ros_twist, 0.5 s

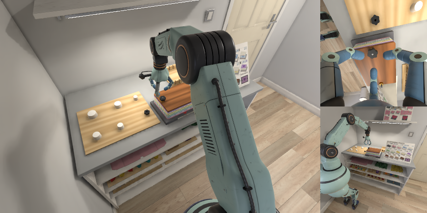R 596 -105 1034, 1 0 -100, 77 -64 1, 46, tips 0 -31 132, 27 15 132, -27 16 132. Base. Head -27 46. Camera 41 174 1561, 62 -31 -72, -45 -89 0

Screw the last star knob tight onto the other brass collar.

twist: {linear: {x: 0.016, y: 0.063, z: -0.003}, angular: {x: -0.02, y: 0.00, z: 1.30}}
gripper: {position: 0.046}
thumb: {thumb_x: 0.000, thumb_y: 0.000, thumb_z: 0.000}
index: {index_x: 0.000, index_y: 0.000, index_z: 0.000}
middle: {middle_x: 0.000, middle_y: 0.000, middle_z: 0.000}
cmd_vel: {linear: {x: 0.000, y: 0.000}, angular: {z: 0.000}}
head: {pan: 0.00, tilt: 0.00}
